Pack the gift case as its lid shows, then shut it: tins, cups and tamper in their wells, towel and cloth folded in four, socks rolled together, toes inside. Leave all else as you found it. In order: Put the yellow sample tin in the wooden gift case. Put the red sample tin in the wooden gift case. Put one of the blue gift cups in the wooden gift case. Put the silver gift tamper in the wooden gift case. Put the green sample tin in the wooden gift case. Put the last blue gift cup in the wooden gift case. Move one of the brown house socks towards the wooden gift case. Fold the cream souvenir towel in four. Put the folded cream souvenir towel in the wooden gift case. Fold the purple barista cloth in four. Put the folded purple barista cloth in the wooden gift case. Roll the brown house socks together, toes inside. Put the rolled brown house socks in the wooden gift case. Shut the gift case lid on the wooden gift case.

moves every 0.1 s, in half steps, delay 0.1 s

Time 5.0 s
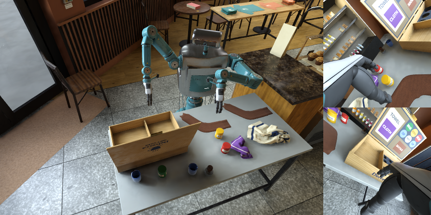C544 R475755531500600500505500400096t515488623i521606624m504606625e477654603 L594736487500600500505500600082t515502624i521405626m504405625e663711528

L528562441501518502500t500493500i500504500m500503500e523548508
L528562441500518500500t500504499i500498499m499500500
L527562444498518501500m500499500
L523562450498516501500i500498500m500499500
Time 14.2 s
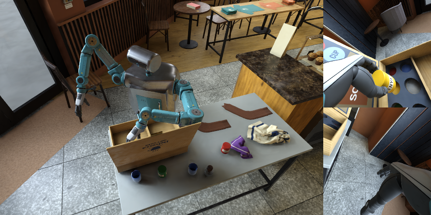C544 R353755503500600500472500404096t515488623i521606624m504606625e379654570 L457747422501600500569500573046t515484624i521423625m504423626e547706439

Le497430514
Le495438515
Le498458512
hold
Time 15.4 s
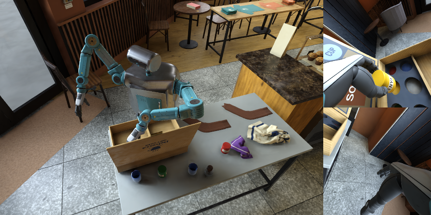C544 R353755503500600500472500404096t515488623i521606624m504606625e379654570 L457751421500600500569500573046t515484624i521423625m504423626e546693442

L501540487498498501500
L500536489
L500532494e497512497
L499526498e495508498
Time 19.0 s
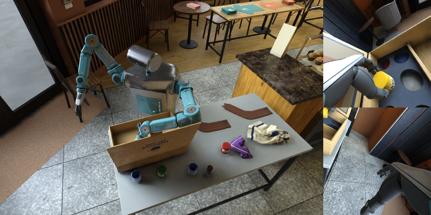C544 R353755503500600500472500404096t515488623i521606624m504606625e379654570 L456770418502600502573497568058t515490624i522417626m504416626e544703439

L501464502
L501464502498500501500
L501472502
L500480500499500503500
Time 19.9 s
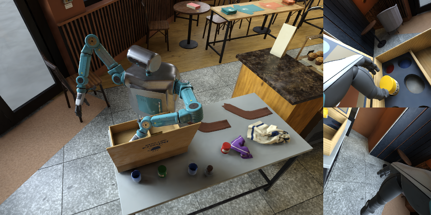C544 R353755503500600500472500404096t515488623i521606624m504606625e379654570 L456761418500600500573500568059t515490624i522417626m504416626e546698441

L521484513500504500500t500507500i499493500m500493500
L543478521500510500500
L565478527500514500500
L583484529500516500500e586490530
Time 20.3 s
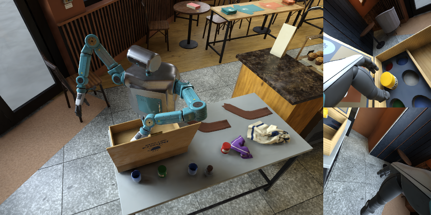C544 R353755503500600500472500404096t515488623i521606624m504606625e379654570 L462757422500600500577500564071t515496625i521411626m504410626e551696442

L592492529500518500500
L596496529502518499500
L598498527501518497500
L598496527501518497500
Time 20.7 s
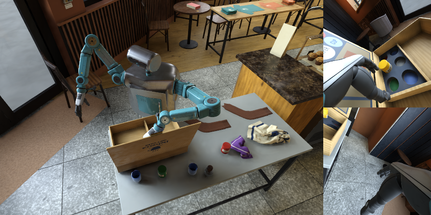C544 R353755503500600500472500404096t515488623i521606624m504606625e379654570 L482755428499600500584501554072t515497624i521410626m504410626e572697450

L598496529502516499500
L598498529502510499500
L598500529
L596500529
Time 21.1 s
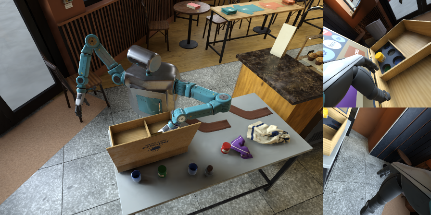C544 R353755503500600500472500404096t515488623i521606624m504606625e379654570 L501754433499600500589501546072t515497624i521410626m504410626e592703465

L596500529501498497500
L596500529501496497500
L596500529502494499500
L596500529e531554606
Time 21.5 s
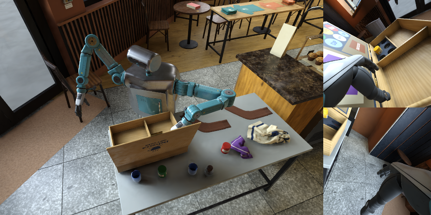C544 R353755503500600500472500404096t515488623i521606624m504606625e379654570 L524754440500600500588500547072t515497624i521410626m504410626e606712485

L596500529500496500500
L596500528500494500500
L597502525501490497500
L592502514500484500500e494536576
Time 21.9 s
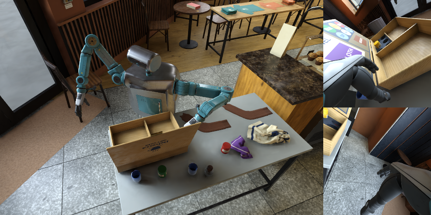C544 R353755503500600500472500404096t515488623i521606624m504606625e379654570 L544754446499600499586501551072t515497624i521410626m504410626e610723508

L588502503498478501500e490532560
L583502492498472501500e491530551
L581504486496466502500
L579504482495464504500
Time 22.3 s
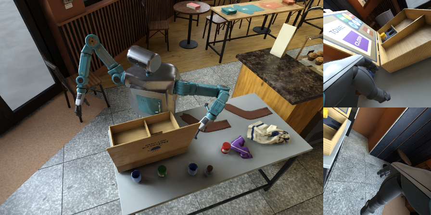C544 R353755503500600500472500404096t515488623i521606624m504606625e379654570 L563755446498600497576504565072t515497624i521410626m504410626e609731523

L579504481495464504500
L577504481495464504500e491512525
L577506483494464502500e490516523
L580508484494464502500e491516519
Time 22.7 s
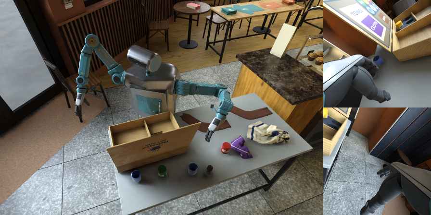C544 R353755503500600500472500404096t515488623i521606624m504606625e379654570 L580756442495600493555509583072t515497624i521410626m504410626e607733530

L585514485493464503500e491512519
L587520486493466503500e491514519
L584526489493468503500e490516517
L567530490492476501500
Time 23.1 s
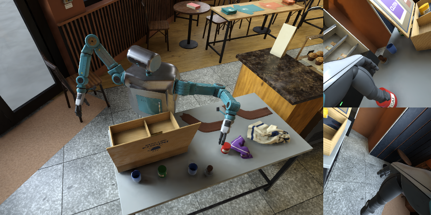C544 R353755503500600500472500404096t515488623i521606624m504606625e379654570 L596758439495599488535513593072t515497624i521410626m504410626e605736534

L547532494494484500500
L523526497
L508516499
hold
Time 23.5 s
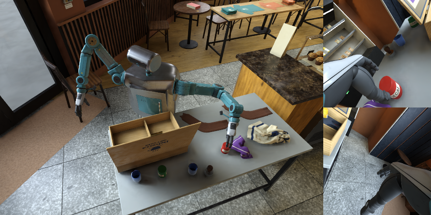C544 R353755503500600500472500404096t515488623i521606624m504606625e379654570 L606765438496598483523518596072t515497624i521410626m504410626e603739536

L500502500
hold
hold
L499506498
L500516496
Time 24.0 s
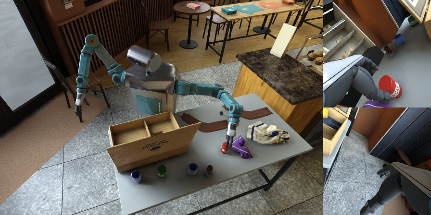C544 R353755503500600500472500404096t515488623i521606624m504606625e379654570 L607766438496598483523517596072t515497624i521410626m504410626e603739536

L500524494
L499528492
L500528494e496512500
L499528498e494512502
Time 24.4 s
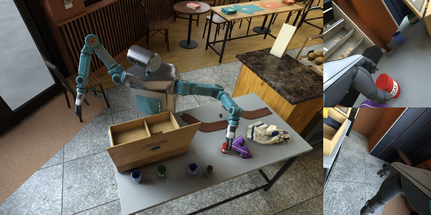C544 R353755503500600500472500404096t515488623i521606624m504606625e379654570 L606770436496598483523517596072t515497624i521410626m504410626e603740536

L500524500e494512502
L500516500
L500508500
hold
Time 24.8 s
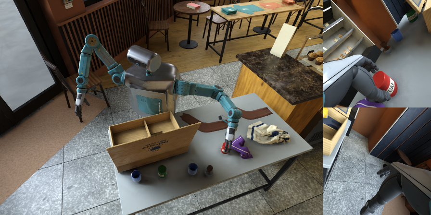C544 R353755503500600500472500404096t515488623i521606624m504606625e379654570 L606775436496598483523517596072t515497624i521410626m504410626e602742536

hold
Lt500497500i500502500m500503500
Lt500492500i500507500m500508500
Lt500488500i500511500m500512500
Lt500489500i500511500m500512500
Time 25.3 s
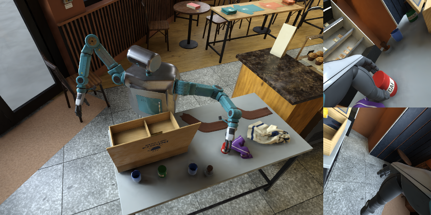C544 R353755503500600500472500404096t515488623i521606624m504606625e379654570 L606775436496598483523517596066t515494625i521413626m504413626e602742536

Lt500490500i500510500m500505500
Lt500504500i500505500m500502500
Lt500498499i500502499m500502499
Lt501489499i500506499m500505499
Lt502479497i500510498m500506498
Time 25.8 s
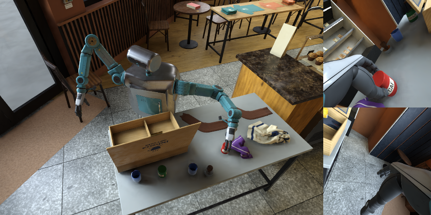C544 R353755503500600500472500404096t515488623i521606624m504606625e379654570 L606775436496598483523517596050t515488625i521423626m504423626e602742536

Lt501480497m500506498
Lt501479496i500513498m500509498
hold
hold
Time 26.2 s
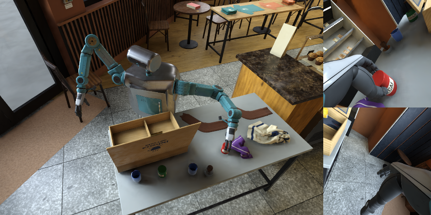C544 R353755503500600500472500404096t515488623i521606624m504606625e379654570 L606775436496598483523517596047t515485624i521423625m504423625e602742536

L500488500
L500476500
L500462500
L500454500
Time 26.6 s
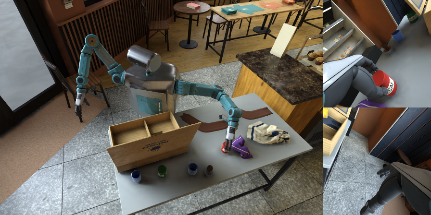C544 R353755503500600500472500404096t515488623i521606624m504606625e379654570 L606772436496598483523517596046t515485624i522424625m504424625e602741536

L500458500
L500470500
L498484501
hold
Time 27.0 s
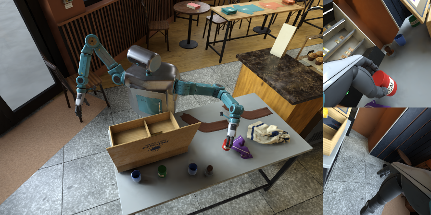C544 R353755503500600500472500404096t515488623i521606624m504606625e379654570 L607764436496598483523517596046t515485624i522424625m504424625e604738535

hold
hold
L492492501500504500500e499504498
L479480502500510500500e501502493
L461462505500518500500e505492491
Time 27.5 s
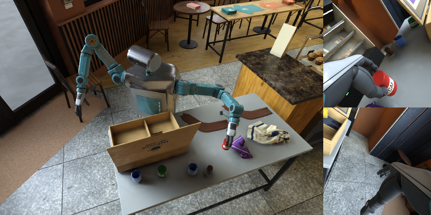C544 R353755503500600500472500404096t515488623i521606624m504606625e379654570 L605763436496598483525517595046t515485624i522424625m504424625e604738535

L443448508500526500500e508486488
L434448512500532500500e508488484
L432456513500536500500e508492477
L434470514501536502500e506496482
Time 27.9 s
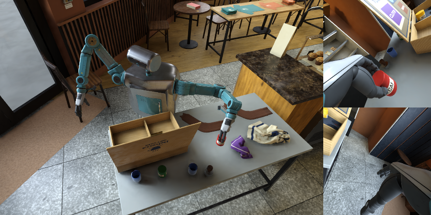C544 R353755503500600500472500404096t515488623i521606624m504606625e379654570 L593753438493598484544517588046t515485624i522424625m504424625e605736533

L436484518501536502500e504500488
L437492520500536500500e503500486
L437494520500536500500
L437496520501536502500
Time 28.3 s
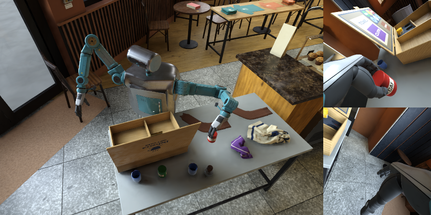C544 R353755503500600500472500404096t515488623i521606624m504606625e379654570 L579750442489599487565517574046t515485624i522424625m504424625e606736529

L437496520501536502500
L438496517500536500500e506496478
L436494518500534500500e506494472
L431494511501530502500e507492469
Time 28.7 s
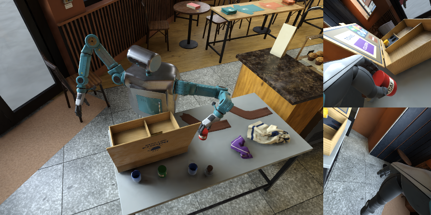C544 R353755503500600500472500404096t515488623i521606624m504606625e379654570 L565749447486599490583517554046t515485624i522424625m504424625e607735525

L425496501501524502500e508482458
L417498487500514500500e511476452
L410500476500506500500e511466442
L406498472e509456433
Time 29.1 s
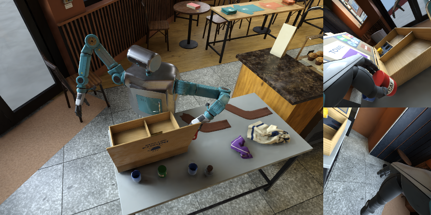C544 R353755503500600500472500404096t515488623i521606624m504606625e378654570 L550748447485599493590517541046t515485624i522424625m504424625e609731517

L404500472e500456422
L404498471501502502500
L405498470
L405500468498500501500
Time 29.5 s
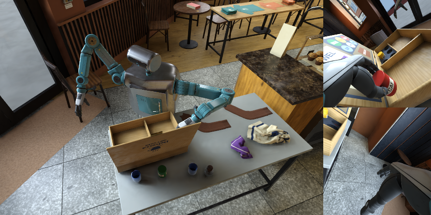C544 R353755503500600500472500404096t515488623i521606624m504606625e379654570 L527748440484599494590517539046t515485624i522424625m504424625e610721500

L405500468498500501500
L404498471
L403498469
L403498469498494501500
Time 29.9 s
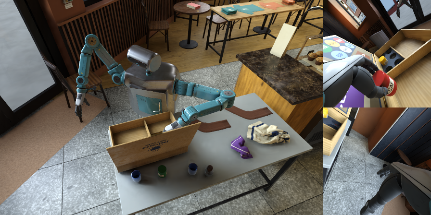C544 R353755503500600500472500404096t515488623i521606624m504606625e378654570 L507748434485599494591516539046t515485624i522424625m504424625e603708479

L405498468498486501500e427448418
L404498471499482503500t502480496i498513497m501508498e421450424
L404498471499480503500
L404500471498480501500
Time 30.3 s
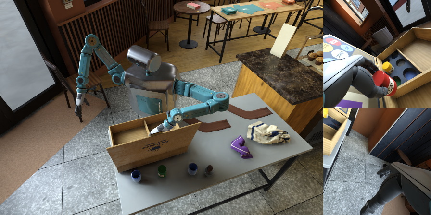C544 R353755503500600500472500404096t515488623i521606624m504606625e379654570 L486749428485599493587516547046t515485624i521424625m504424625e587697461

L403498469498478501500
L401498469499478503500
L403498469497478503500
L407500469496480502500e398490466
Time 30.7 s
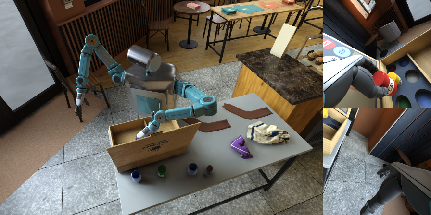C544 R353755503500600500472500404096t515488623i521606624m504606625e379654570 L465749422487599491579516559047t516485624i520424625m504424625e566693448

L414506470498482501500
L424514473498484501500
L435522473499484503500
L444526473499486503500
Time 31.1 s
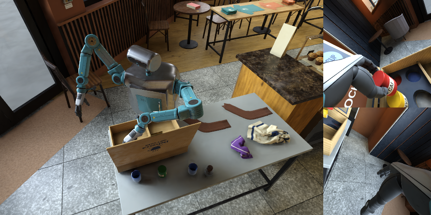C544 R353755503500600500472500404096t515488623i521606624m504606625e378654570 L450751417488599489572516568047t516485624i520424625m504424625e545692442

L451528475498488501500
L462528481498492501500
L475530487e469514498
L489530494500498500500
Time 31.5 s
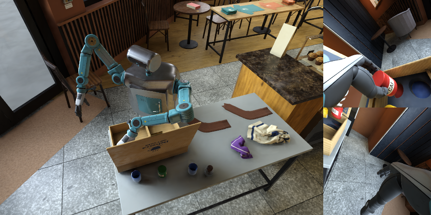C544 R353755503500600500472500404096t515488623i521606624m504606625e378654570 L439757412489599487566517573047t516485624i520424625m504424625e533697440

L497528497t500479496i500512498
L499520498
L500512500
L500506500
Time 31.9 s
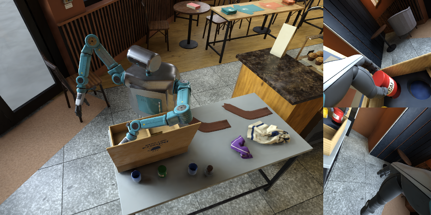C544 R353755503500600500472500404096t515488623i521606624m504606625e379654570 L437763411489599487565517574047t515485624i521424625m504424625e530700440

hold
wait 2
L500502500
L499506498
L497512497502500499500
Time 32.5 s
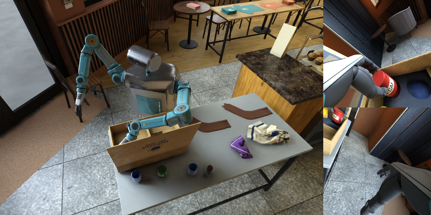C544 R353755503500600500472500404096t515488623i521606624m504606625e379654570 L437764411489599487565517574047t515485624i521424625m504424625e530701440

L497518497
L500520500
L501520502
L500520500
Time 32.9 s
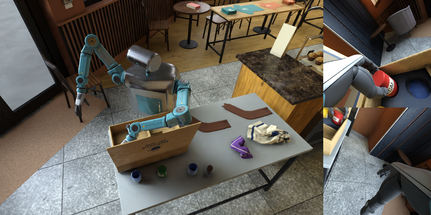C544 R353755503500600500472500404096t515488623i521606624m504606625e379654570 L437767411489599488565516574047t515485624i521424625m504424625e529703439

L500520500
L500516500
L500510500
hold
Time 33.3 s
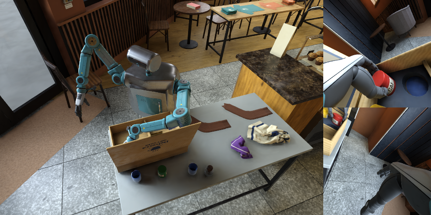C544 R353755503500600500472500404096t515488623i521606624m504606625e379654570 L437771411489599488565516574046t515485624i521424625m505424625e529706439

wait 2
Lt501489499i500506499m500504499
Lt500501500i500501500m500501500
Li500499500m500499500
Lt500501500i500498500m500498500
Lt500501500i500497500m500497500
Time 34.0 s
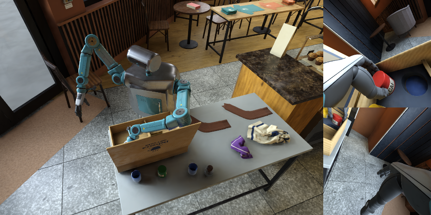C544 R353755503500600500472500404096t515488623i521606624m504606625e379654570 L437772411489599488565516574050t515488624i521423625m505423625e529706439

Lt500502500i500497500m500496500
Lt500502500i500496500m500495500
Lt500501500i500495500m500495500
hold
Li500495500m499496500
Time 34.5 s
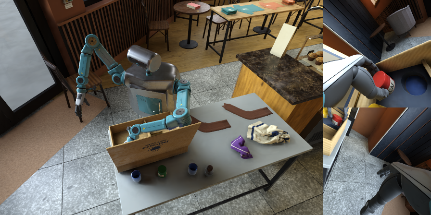C544 R353755503500600500472500404096t515488623i521606624m504606625e379654570 L437772411489599488565516574055t515490624i521421625m505420625e529706439

hold
L500498500i500495500
L502498499
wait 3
L500490500500498500500
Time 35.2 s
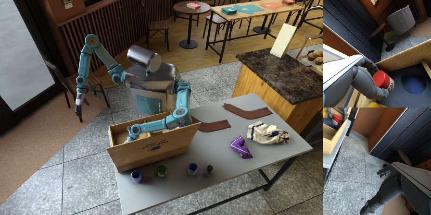C544 R353755503500600500472500404096t515488623i521606624m504606625e379654570 L437772412489599488566516574057t515490624i520419625m505418625e529706439

L500482500m499499500
L502472499e503476503
L503468503i500501500
L505460507
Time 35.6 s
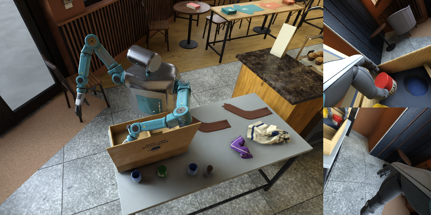C544 R353755503500600500472500404096t515488623i521606624m504606625e379654570 L438768411489599488565516574059t515490624i520416625m504417625e529704439

L508456510t500499500m500501500
L508462510i501501500
L505472507
L502486504
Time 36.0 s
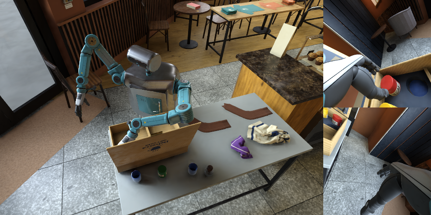C544 R353755503500600500472500404096t515488623i521606624m504606625e378654570 L439759413489599488565516574057t515489624i521418625m504418625e532699440

hold
hold
L510496504502504499500t500502500i500497500m500497500
L522492512505508496500t500506500i500493500m500493500
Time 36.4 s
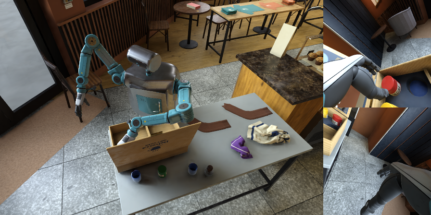C544 R353755503500600500472500404096t515488623i521606624m504606625e378654570 L440758414489599488565516574057t515489624i521418625m504418625e532698440

L545486520506514493500t500506500e544476506
L565484525507520491500e567474509
L582488527508520492500e581478514
L591494527506518493500
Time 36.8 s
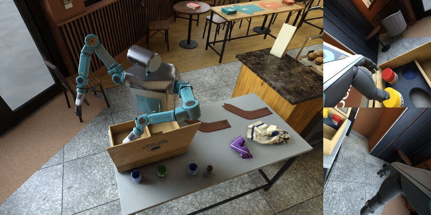C544 R353755503500600500472500404096t515488623i521606624m504606625e378654570 L451755418493600493574510567069t515495624i521411625m504411625e542694441

L596496528504518494500
L598498529505516496500
L600500528505516496500
L599500526504516494500
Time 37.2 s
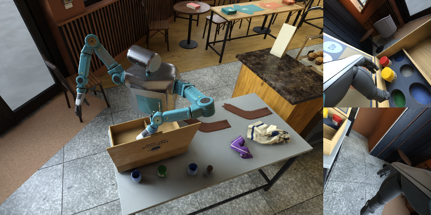C544 R353755503500600500472500404096t515488623i521606624m504606625e378654570 L469755424495600496581506558069t515495624i521411625m504411625e562693446

Re501500502 L599498526504516494500e591510553
L599500526502516495500e590518560
L598500527503512497500e586526566
L598500529503508497500e580532573
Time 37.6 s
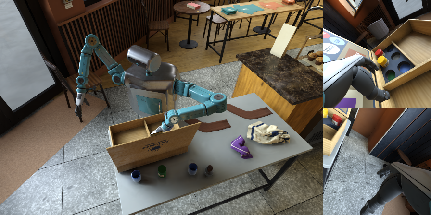C544 R353755503500600500472500404096t515488623i521606624m504606625e378654570 L493754430498600498588502547069t515495624i521411625m504411625e583696457

L601500530503504497500
L599500531
L599500531501498497500
L599500531501496497500
